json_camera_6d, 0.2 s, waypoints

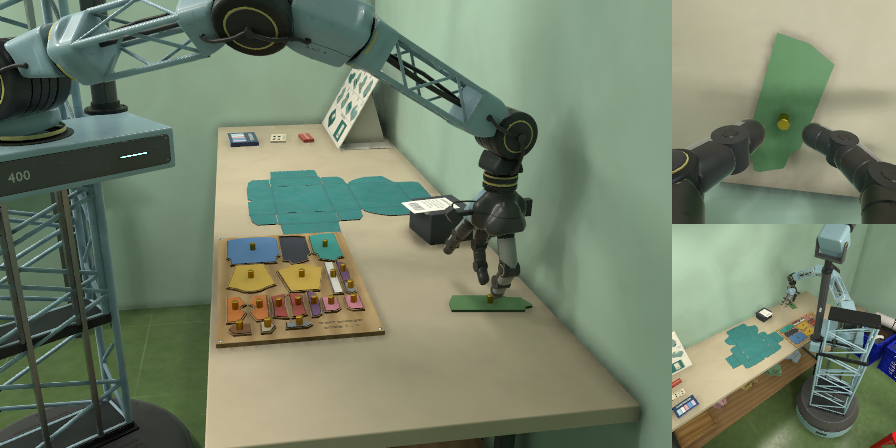R 285 101 1234, 0 93 36, -25 -35 90, 30, tips 0 -28 176, 30 124 157, 0 25 178, -30 125 157. Base. Camera 582, 0 -93 -36
{"arm": {"position": [0.285, 0.101, 1.234], "rotation": [-0.967, 0.088, -0.238, -0.253, -0.351, 0.902], "gripper": 0.030, "thumb": [0.000, -0.028, 0.176], "index": [0.030, 0.124, 0.157], "middle": [0.000, 0.025, 0.178], "ring": [-0.030, 0.125, 0.157]}, "base": [0.000, 0.000, 0.000]}

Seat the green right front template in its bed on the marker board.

{"arm": {"position": [0.288, 0.103, 1.235], "rotation": [-0.967, 0.096, -0.236, -0.255, -0.344, 0.904], "gripper": 0.030, "thumb": [0.000, -0.028, 0.176], "index": [0.030, 0.124, 0.158], "middle": [0.000, 0.025, 0.178], "ring": [-0.030, 0.124, 0.157]}, "base": [0.000, 0.000, 0.000]}
